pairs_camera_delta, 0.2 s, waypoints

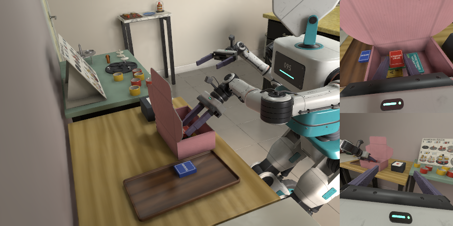R 199 -253 1480, -74 44 -51, -65 -24 72, 128. L 60 62 1119, -72 70 3, -38 -42 82, 50. Base. Camera 673, -8 -87 -49

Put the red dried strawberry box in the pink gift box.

L: position x=+0 y=+10 z=+5 rotation rx=+0.1 ry=+0.2 rz=+0.1 grip=-1 | base forward=+0 left=+0 turn_left=+0.0
